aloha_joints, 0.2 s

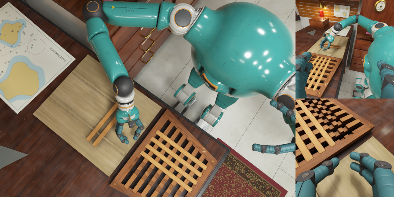R joints 95 82 -68 126 -111 45 -73, 534 -121 859, 47 48 -74, 82 -55 16, 20, tips 0 -19 146, 12 18 147, -12 18 146. L joints 48 66 55 137 -42 87 -85, 267 204 1128, 19 -91 -38, -98 -21 3, 126, tips 0 75 145, 12 -74 147, -12 -74 147. Torso joints 360. Base. Camera 601 21 1836, -23 -19 -95, -64 77 0
[0.844, 1.154, 0.954, 2.383, -0.733, 1.512, -1.475, 1.00, 0.000, 0.075, 0.145, 0.012, -0.074, 0.147, -0.012, -0.074, 0.147, 1.665, 1.427, -1.188, 2.203, -1.944, 0.779, -1.268, 0.16, 0.000, -0.019, 0.146, 0.012, 0.018, 0.147, -0.012, 0.018, 0.146, 0.360, 0.000, 0.000, 0.000]

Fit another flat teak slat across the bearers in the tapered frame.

[0.838, 1.145, 0.953, 2.387, -0.737, 1.515, -1.478, 1.00, 0.000, 0.075, 0.145, 0.012, -0.074, 0.147, -0.012, -0.074, 0.147, 1.637, 1.478, -1.186, 2.266, -2.079, 0.839, -1.038, 0.16, 0.000, -0.020, 0.146, 0.012, 0.018, 0.147, -0.012, 0.018, 0.146, 0.362, 0.000, 0.000, 0.000]
